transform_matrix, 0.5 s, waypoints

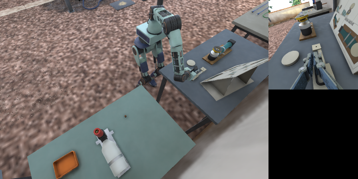R 532 68 866, -1 92 -39, 100 1 1, 4. Base. Camera 780 -755 1690, -43 29 -86, 59 81 -2
matrix: -0.011 1.000 -0.010 0.532 0.395 0.013 0.919 0.068 0.919 0.006 -0.395 0.866; gripper: 0.004
base: 0.000 0.000 0.000

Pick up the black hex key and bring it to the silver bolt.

matrix: -0.495 0.781 -0.382 0.518 0.609 0.625 0.489 0.143 0.621 0.009 -0.784 0.940; gripper: 0.000
